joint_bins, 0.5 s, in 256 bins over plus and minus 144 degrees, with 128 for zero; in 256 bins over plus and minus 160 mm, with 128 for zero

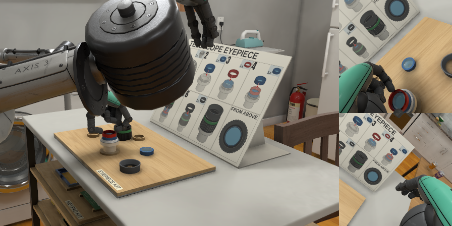R joints 118 45 -71 101 -101 98 -126, 516 -146 313, 0 0 -100, 100 0 0, 96, tips 15 -12 123, 21 106 124, 4 106 125, -13 107 122, -28 104 102. L joints 87 51 -79 122 56 -73 59, 490 84 59, -2 -4 -100, -97 25 1, 18, tips 17 -23 107, 17 -68 108, 6 -45 65, -10 -42 57, -22 -41 52. Torso joints 224. Camera 44 -739 398, 59 76 -29, 80 -60 3

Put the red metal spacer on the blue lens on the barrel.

128 128 128 128 128 128 128 255 128 128 128 128 128 128 128 128 128 128 128 128 128 128 128 128 128 128 128 128 128 128 10 128 128 128 128 128 128 128 128 128 128 128 128 128 128 128 128
